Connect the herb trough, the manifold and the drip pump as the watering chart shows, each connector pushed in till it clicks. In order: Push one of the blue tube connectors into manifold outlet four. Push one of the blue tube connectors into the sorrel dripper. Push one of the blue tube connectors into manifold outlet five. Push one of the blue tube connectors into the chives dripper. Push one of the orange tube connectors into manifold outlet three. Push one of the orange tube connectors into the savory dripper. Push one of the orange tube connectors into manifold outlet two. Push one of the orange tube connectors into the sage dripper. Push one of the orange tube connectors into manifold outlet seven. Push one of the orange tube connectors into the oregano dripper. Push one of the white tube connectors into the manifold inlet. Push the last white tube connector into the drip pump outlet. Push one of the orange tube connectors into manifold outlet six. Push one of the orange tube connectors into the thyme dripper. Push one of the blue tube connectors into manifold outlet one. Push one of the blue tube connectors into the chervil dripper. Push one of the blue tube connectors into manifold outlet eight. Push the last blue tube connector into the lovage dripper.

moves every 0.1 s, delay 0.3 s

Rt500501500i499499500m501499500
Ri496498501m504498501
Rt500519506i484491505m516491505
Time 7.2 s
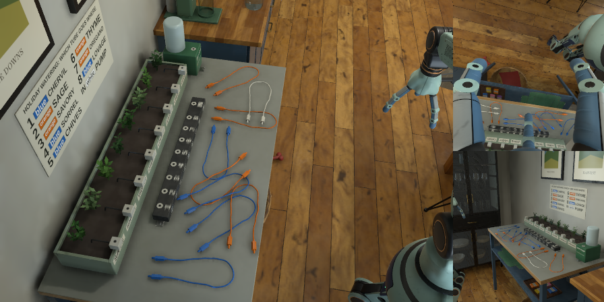C551 R649729487500600501453501412142t500418647i571541647m429541647e643644403

Rt500523507i484491505m516491505
Rt500523506i484491504m516491504
Rt500527502i484491502m516491502
Rt500529499i484491501m516491501
Rt500530496i484491500m516491500
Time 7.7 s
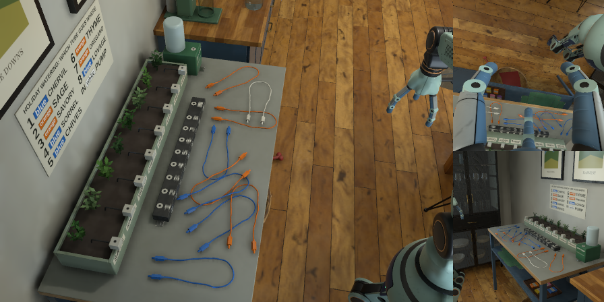C551 R649729487500600501452501412113t500437653i557533651m443533651e643644403

Rt500529492i484491499m516491499
Rt500528489i484491498m516491498
Rt500526487i485491497m515491497
Rt500524484i485491496m515491496
